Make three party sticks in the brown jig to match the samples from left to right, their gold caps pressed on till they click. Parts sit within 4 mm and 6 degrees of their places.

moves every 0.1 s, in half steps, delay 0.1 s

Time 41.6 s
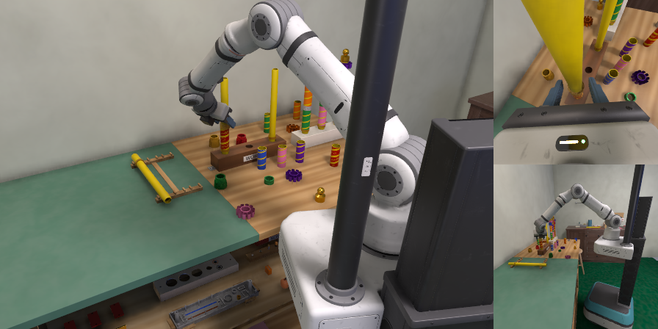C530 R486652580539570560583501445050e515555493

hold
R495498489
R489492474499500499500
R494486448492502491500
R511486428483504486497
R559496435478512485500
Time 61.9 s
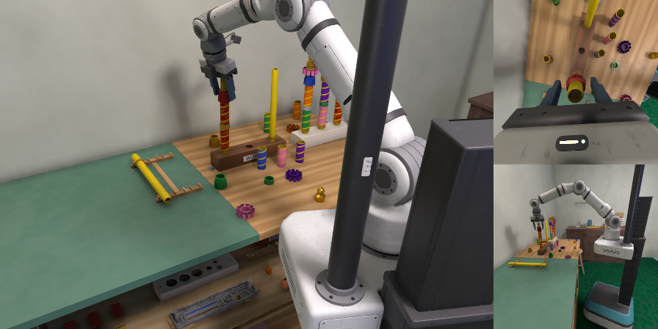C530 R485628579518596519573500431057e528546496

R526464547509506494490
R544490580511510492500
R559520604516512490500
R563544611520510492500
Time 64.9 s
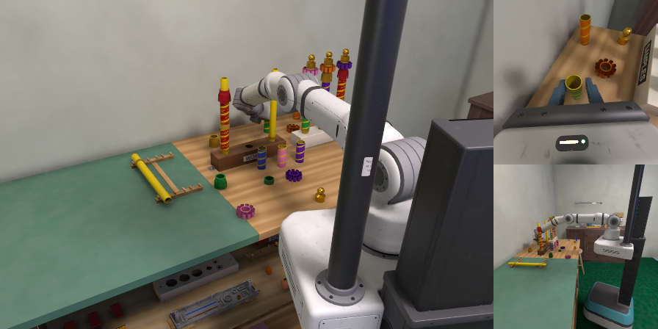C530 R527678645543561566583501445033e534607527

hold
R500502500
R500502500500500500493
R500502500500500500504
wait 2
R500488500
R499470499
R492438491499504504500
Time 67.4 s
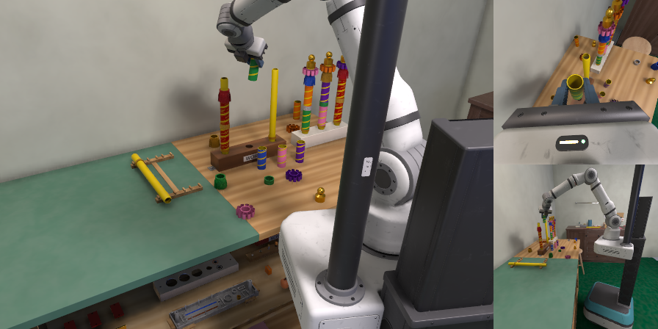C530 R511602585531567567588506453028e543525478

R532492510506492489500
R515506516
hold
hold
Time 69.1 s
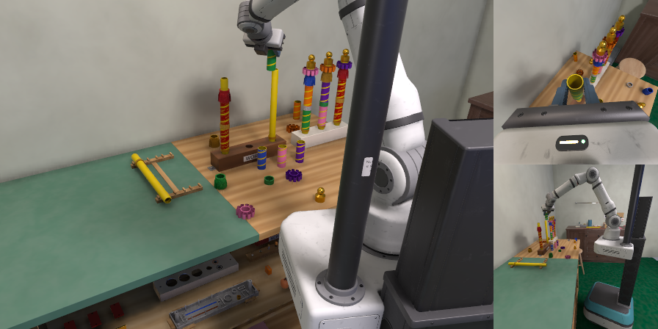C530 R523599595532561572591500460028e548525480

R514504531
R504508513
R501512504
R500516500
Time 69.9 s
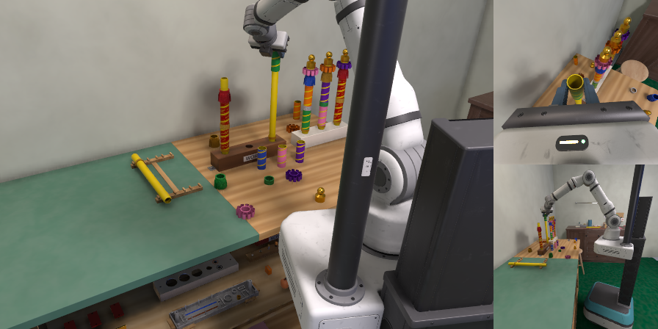C530 R527602603532561573592500460028e547528486

hold
R500524500
R501550501
R501584501
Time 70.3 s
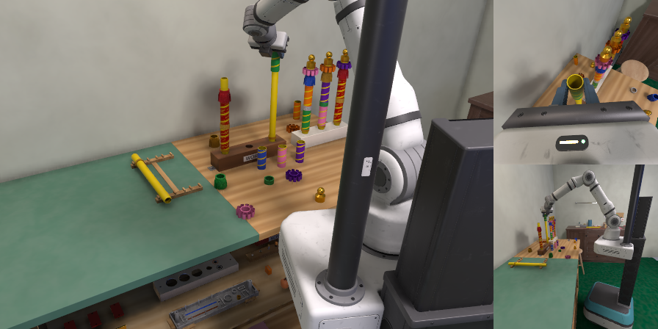C530 R527603603532561573592500460028e547529486

R501604501
R500616500
R500616500
R500616500
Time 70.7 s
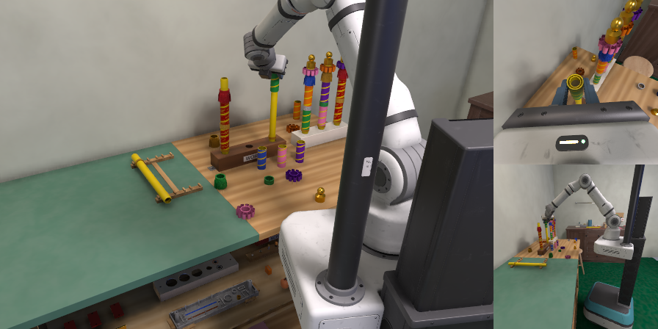C530 R527623603532561573592500460028e543535493

R500616500
R501616501
R501612501
R500592500
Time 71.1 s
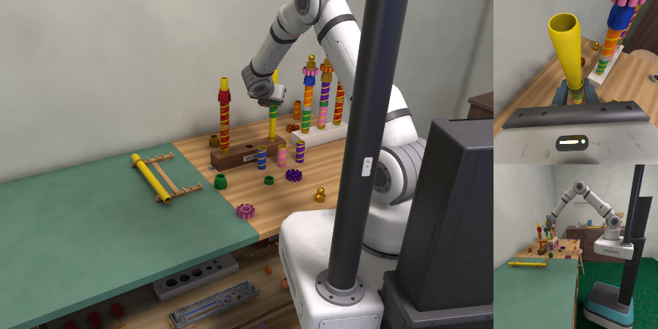C530 R527646604532561573592500460029e538546503

R500568500
R500540500
R500520500500500500518
hold
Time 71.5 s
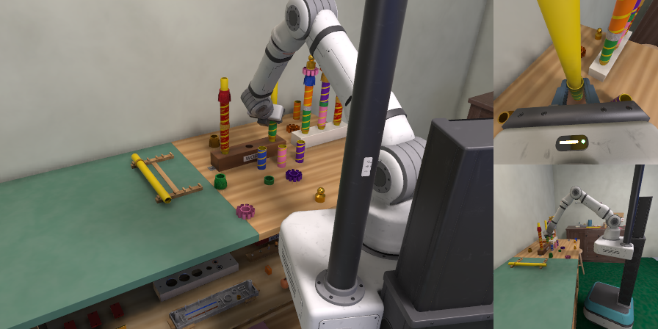C530 R527661604532561573592500460029e535554509

hold
hold
hold
hold
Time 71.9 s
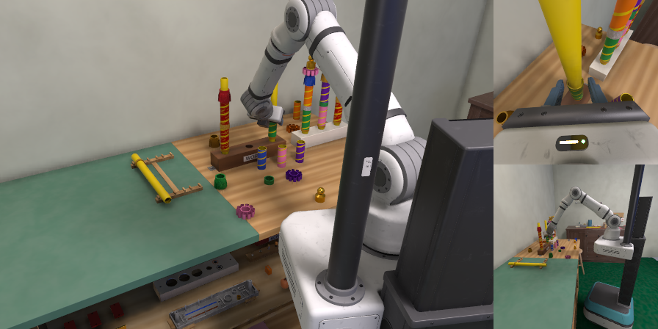C530 R527661604532561573592500460047e535555509

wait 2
R497498489
R492492474499500501500
R490486452492504500500
R493484435484506498519
R503490428473508501500
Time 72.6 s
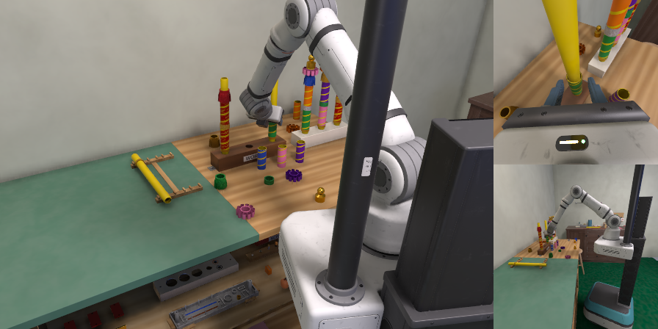C530 R525660599532563571591500459047e535552506

R511500428465510504500
R518510427459508506500
R523518423456506509500
R531522417455504513500
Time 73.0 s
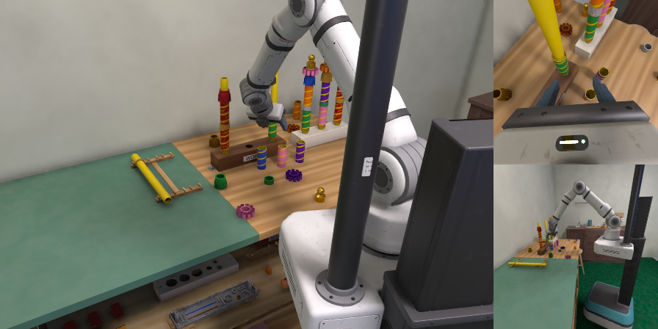C530 R527659584534577554589492455066e537544500

R534528414454504519500
R534532423457502522500
R529534433461500523500
R526538441466506528500
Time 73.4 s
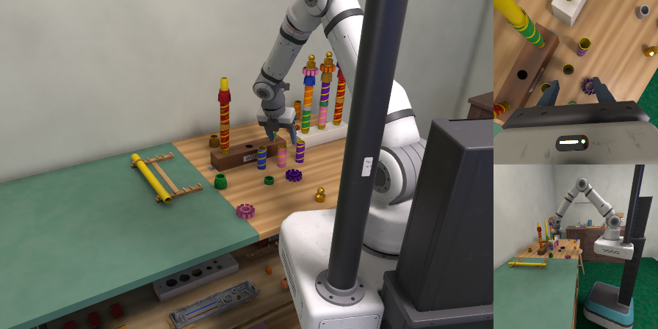C530 R533664568525593527589489456066e544539498

R523544449470516529500
R522550462477522528500
R517556475481520524500
R513550487488514517500
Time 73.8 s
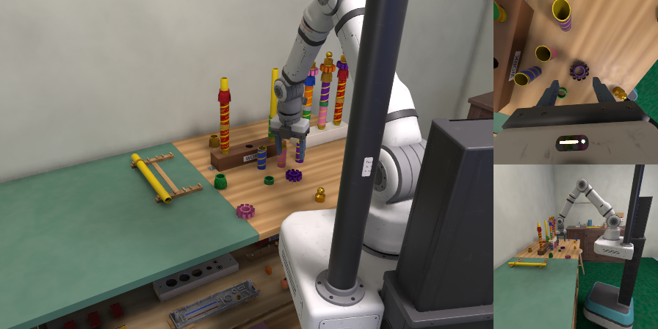C530 R538672557507600506587497450066e551539502

R507538499
R503520500
R500508500
hold
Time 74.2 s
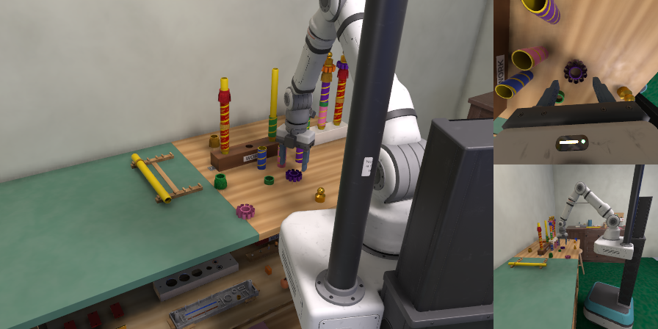C530 R540680556500600501584500445066e553544507

R500502500
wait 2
R503518503
R506536506
R506546509
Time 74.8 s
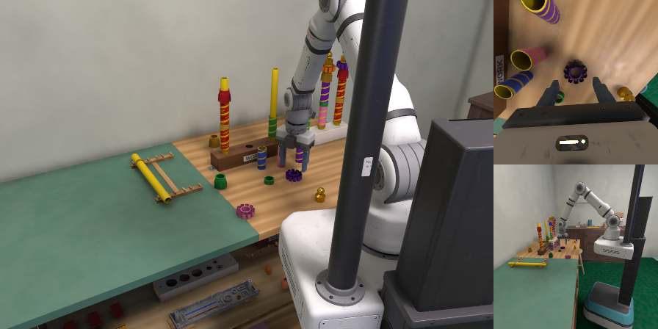C530 R540681556500600501584500445066e553545508

R504542507
R503532506
R503522503500502500477
R503514503
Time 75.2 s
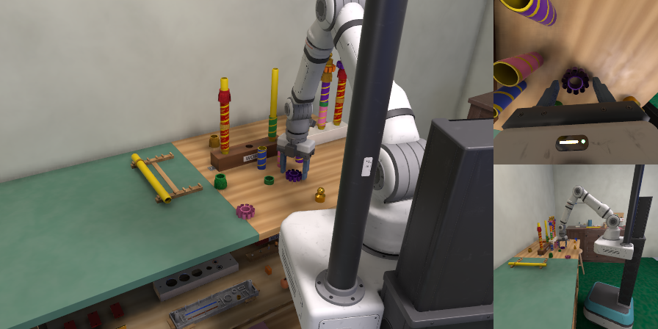C530 R541689558500600500584500445066e553550512

R501508501500500500500
hold
hold
hold
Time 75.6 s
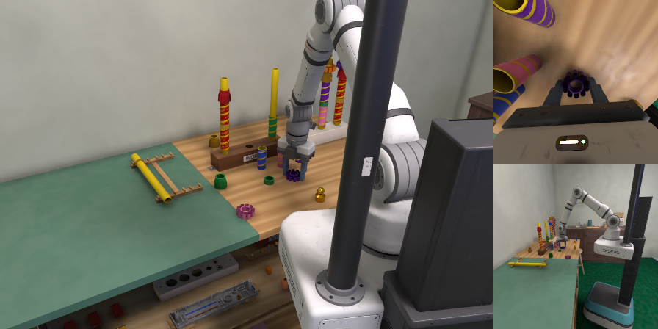C530 R541690558500600500583500445048e553552513

hold
hold
hold
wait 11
R500488500
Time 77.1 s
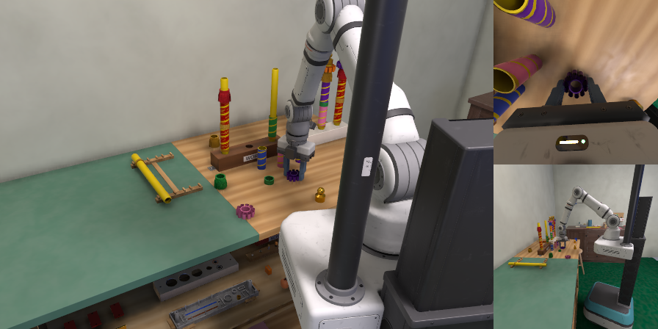C530 R541690558500600500583500445044e553552513

R497472500
R490444501497496500500
R480422500494488497500
R458404499489478494500
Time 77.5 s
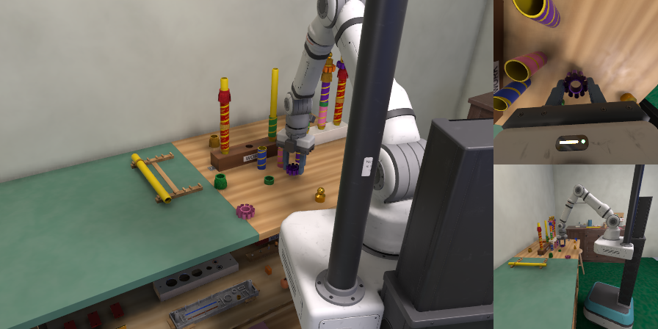C530 R540682558500600499584499446044e553548511

R439398498486472491500
R426396499486474491500
R425396497490480496500
R424398496496486499500
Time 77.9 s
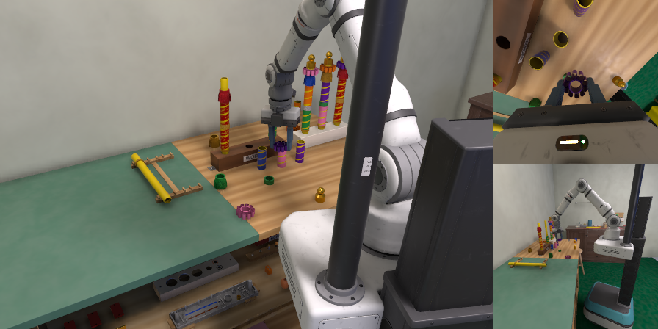C530 R527661558507599491592490462044e549540502

R422398497500488503500
R421398499500486503500
R422398497499482501500
R424398496500478500500
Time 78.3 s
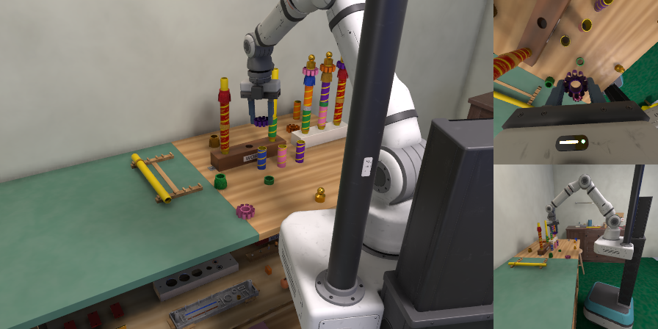C530 R512639557507599491596491472044e545534493

R424398499501476501500
R421400507503478503500
R419408520506480506500
R424426537510484510500
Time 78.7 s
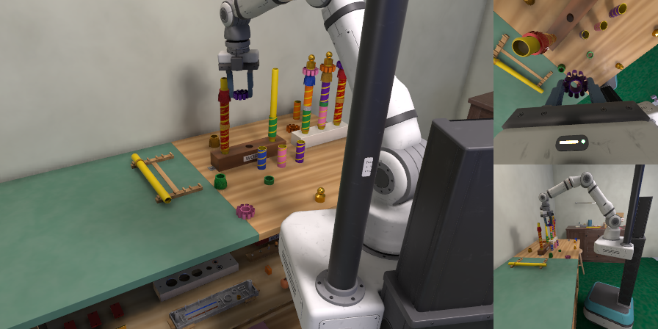C530 R496618558507600494599492487044e540532488

R436448548510490513500
R461478546507496510500
R481500535503498506500
R495508518
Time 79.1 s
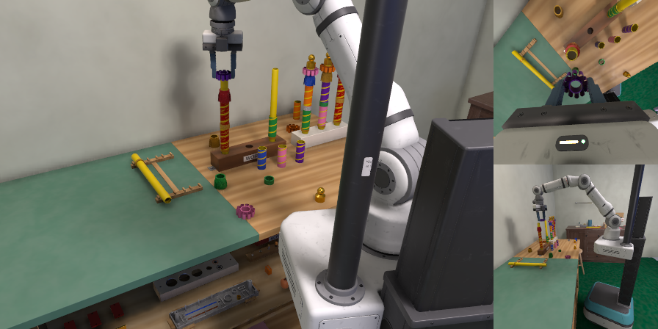C530 R485609567501600500600499493044e536536490

hold
hold
hold
hold
R501504510
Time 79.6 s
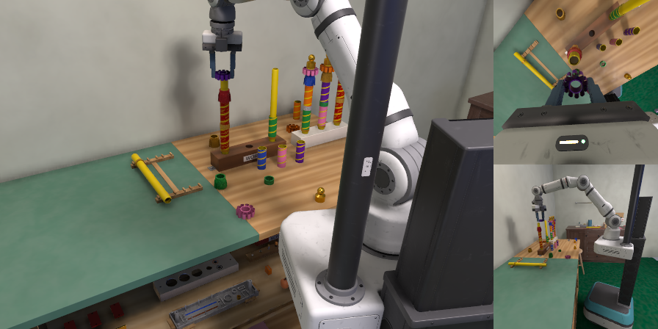C530 R484610568500600500600500494044e535538492

R501504521
R502508534
R504510541
R504508538
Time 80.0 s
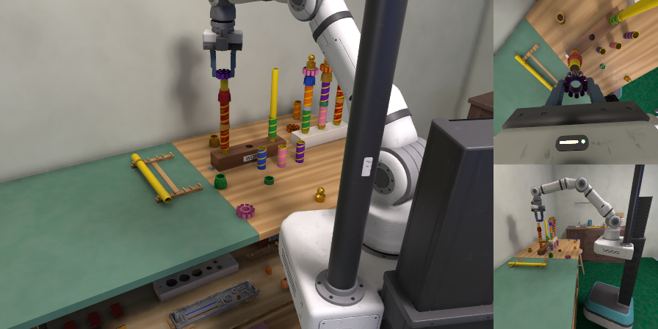C530 R485610573500600500600500494044e535540495

R502508528
R501510516
R500512506
R500516500
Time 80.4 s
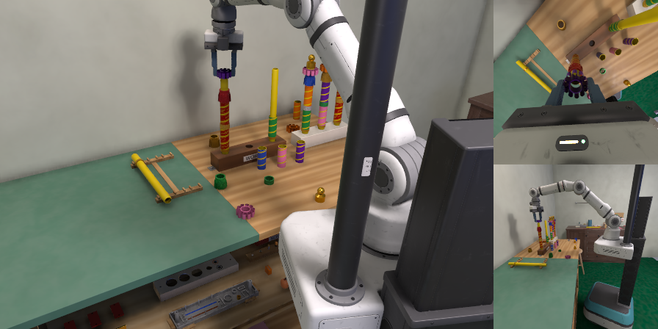C530 R485612578500600500600500494044e534545500

R500518497
R499514499
hold
hold
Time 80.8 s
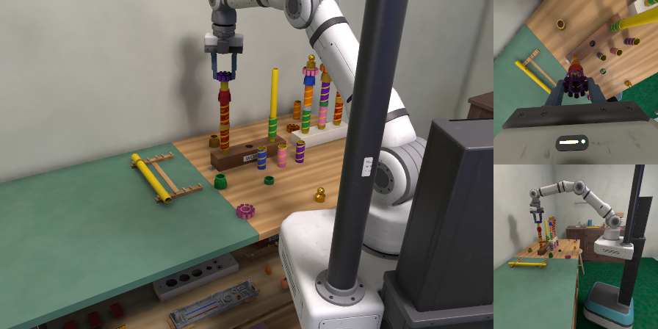C530 R485614578500600500600500494045e534546500

R501504499501500499500
R501502499
hold
R500500500500500500508
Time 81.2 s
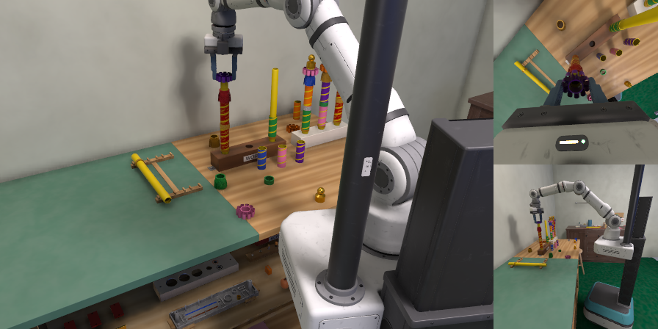C530 R485614578501600501600499494048e534545500

hold
R500516500500500500508
R500540500
R500550500
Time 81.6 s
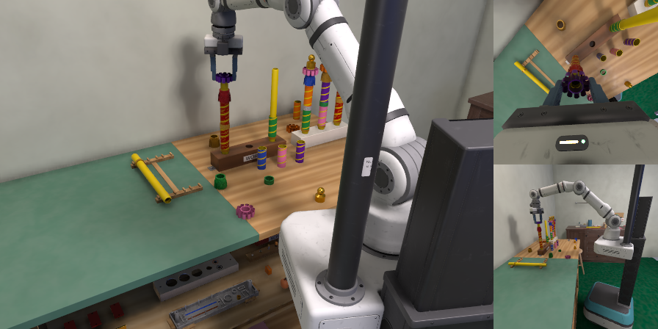C530 R485616578501600501600499494050e533546500

R500534500500500500508
R500512500501500501515
hold
hold
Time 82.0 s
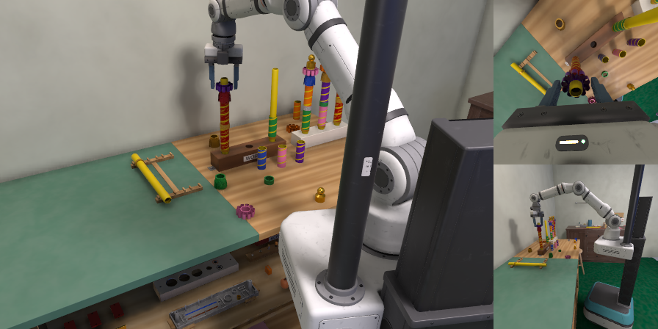C530 R485622578500600501600500494064e533547501

hold
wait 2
R500488497
R506474494
R531462486499506501500
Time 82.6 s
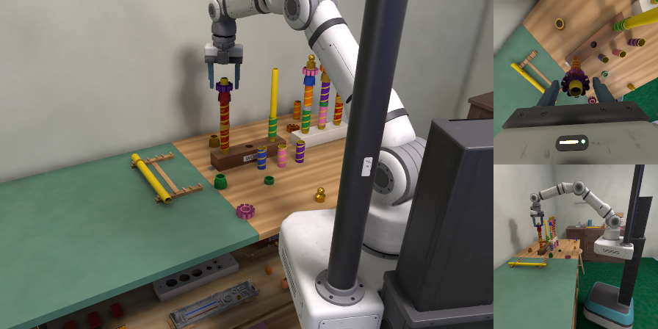C530 R485621578500600501600500494066e533546500

R563464481496514501482
R597486476494524503500
R619516474493528504500
R632544473494530503500
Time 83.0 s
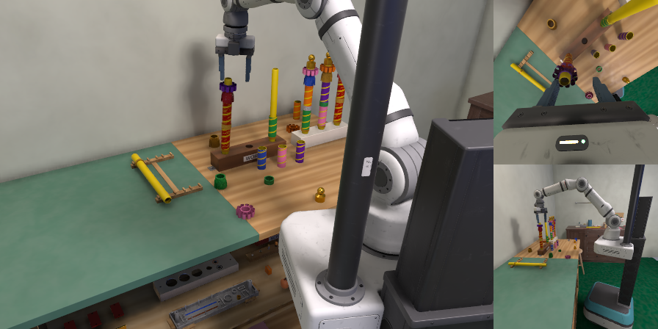C530 R496614575498600499599501485067e540538496

R666564476492530494500
R514500503500500500497
hold
hold
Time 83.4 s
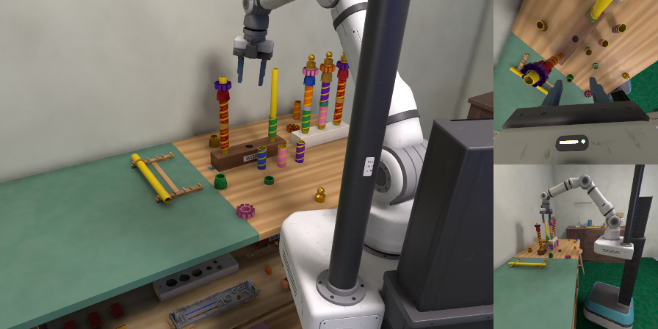C530 R502615573490600499597509478048e546533492

hold
hold
hold
hold
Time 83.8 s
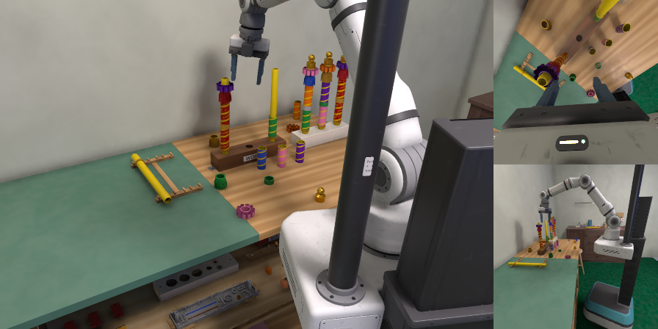C530 R501615573492600499597508478067e546534493

hold
hold
hold
hold
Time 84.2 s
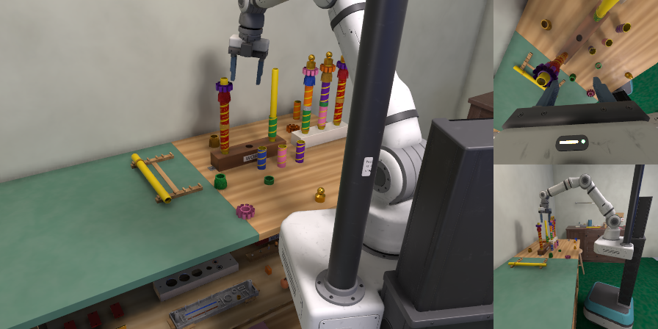C530 R501615573492600499597508478067e545534493

hold
hold
R500488500500500500481
R506474500500502500500
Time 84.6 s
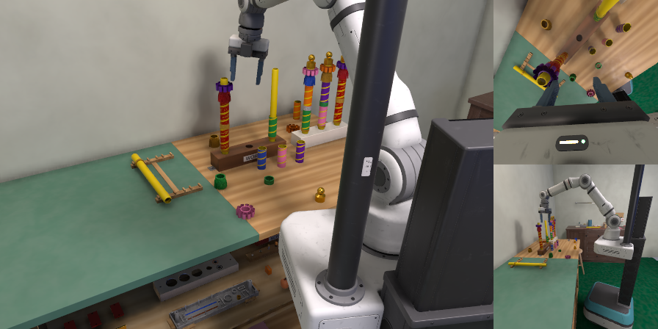C530 R501615573492600499597507478067e545534493

R534466498499506499500
R568476493497512497500
R601506486496518496500
R619538479496520496500
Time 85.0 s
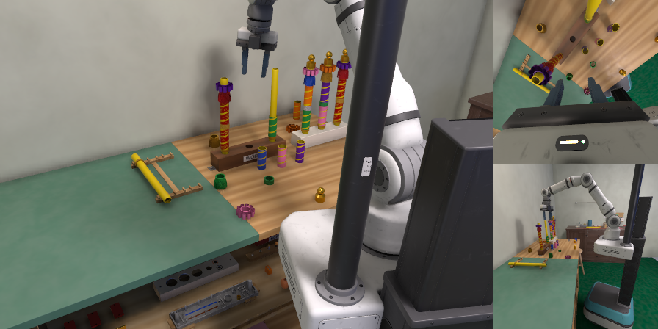C530 R510609572493600498596506473048e549531490

R626562475496522496500
R623572475496524496500
R619578477494524494500
R615582478494524494500
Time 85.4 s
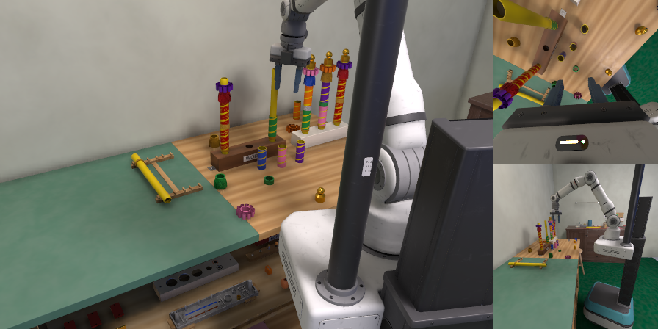C530 R535621567495600496590503457048e559526487

R614584479496524496500
R614586479496524496500
R612588478497524494500
R611590476497522494500
